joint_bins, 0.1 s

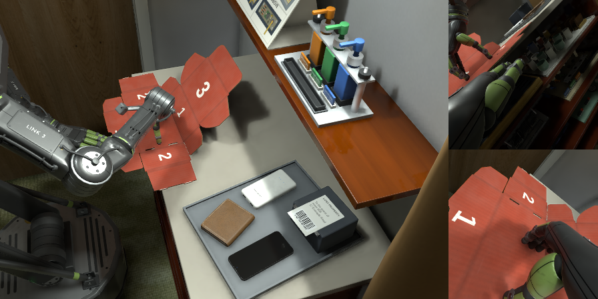R joints 49 29 -68 86 79 -56 -41, 453 -35 817, 0 1 -100, 11 99 1, 80, tips 15 -1 125, 21 94 125, 3 94 125, -12 95 122, -27 96 107. L joints -14 27 -65 108 -59 -38 71, 228 -19 723, 35 -21 -91, -78 48 -41, 30, tips 56 -104 75, 27 -144 97, 4 -153 102, -18 -145 97, -39 -121 88. Torso joints 465. Base. Camera 351 -1050 1781, 21 66 -72, 96 -29 1

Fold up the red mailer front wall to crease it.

128 128 128 128 128 128 128 214 128 128 128 128 128 128 128 128 128 128 128 128 128 128 128 132 131 126 138 139 121 118 79 128 128 128 128 128 128 128 128 128 128 128 128 128 128 128 128 128 128 128
